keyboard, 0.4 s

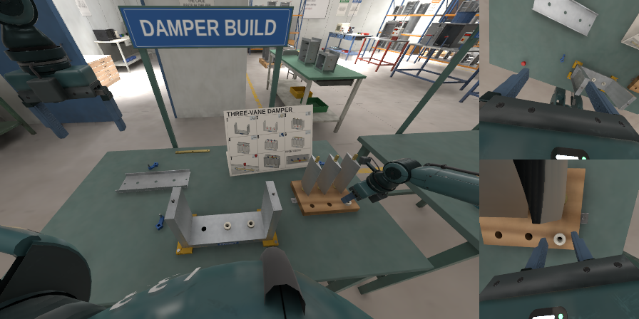R 421 513 353, -9 96 25, 94 0 34, 46. L -338 191 319, 0 100 0, 97 0 25, 110. Base. Head 11 42. Camera 574, 0 67 74, 100 0 0

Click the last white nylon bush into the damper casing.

R> a1 f15
